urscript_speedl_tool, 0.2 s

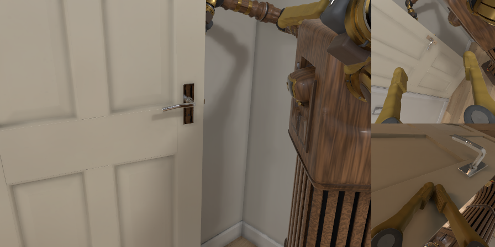R 3 188 1251, -50 67 -55, 65 71 27, 0. L 188 73 497, -9 32 94, 84 54 -10, 100. Camera 1403, 0 37 93, 100 0 0

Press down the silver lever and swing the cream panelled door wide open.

speedl(in_tool([-0.114, -0.017, 0.054, 0.05, -0.24, -0.28]), a=5) # right
rq_move(255) # right
speedl(in_tool([0.000, 0.000, 0.000, 0.00, 0.00, 0.00]), a=5) # left
rq_move(0) # left
